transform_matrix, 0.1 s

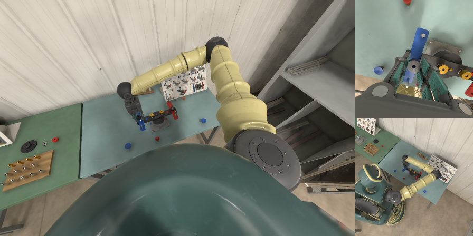R 624 -62 148, 0 1 -100, -19 -98 -1, 28. Base. Head -33 57. Camera 110 -39 804, 46 -30 -84, -54 -84 0
matrix: 0.981 -0.195 0.001 0.624 -0.195 -0.981 0.005 -0.062 0.000 -0.005 -1.000 0.148; gripper: 0.028
base: 0.000 0.000 0.000
head: -0.573 0.988

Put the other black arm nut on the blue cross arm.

matrix: 0.980 -0.197 0.001 0.624 -0.197 -0.980 0.004 -0.062 0.000 -0.005 -1.000 0.147; gripper: 0.000
head: -0.572 0.988
